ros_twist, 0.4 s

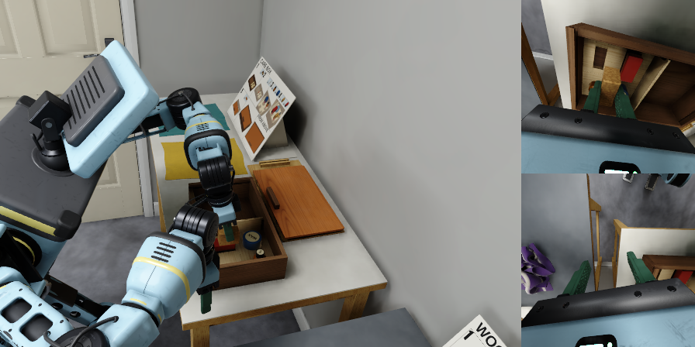R 462 -193 146, 1 0 -100, -48 87 0, 66. L 524 26 131, 19 6 -98, -23 97 1, 25. Base. Camera 520 -810 920, 7 81 -58, 100 -4 7

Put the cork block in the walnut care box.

right_twist: {linear: {x: 0.000, y: 0.000, z: 0.000}, angular: {x: 0.00, y: 0.00, z: 0.00}}
right_gripper: {position: 0.066}
left_twist: {linear: {x: 0.004, y: -0.049, z: -0.138}, angular: {x: 0.00, y: 0.00, z: 0.00}}
left_gripper: {position: 0.000}
cmd_vel: {linear: {x: 0.000, y: 0.000}, angular: {z: 0.000}}
